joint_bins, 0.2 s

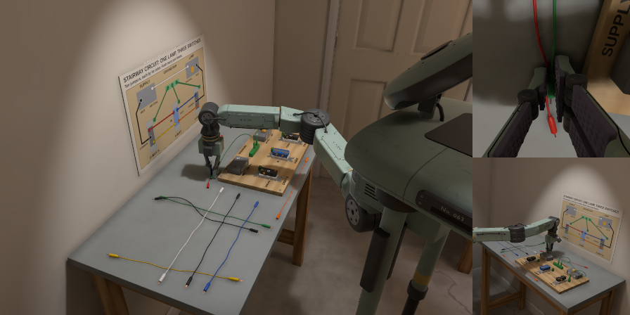R joints 25 101 -92 73 -79 91 97, 829 125 18, 1 0 -100, -76 -65 -1, 8. Torso joints 618. Base. Camera -180 715 823, 69 -48 -54, -58 -81 -2

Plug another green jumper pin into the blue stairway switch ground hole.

128 128 128 128 128 128 128 0 128 128 128 128
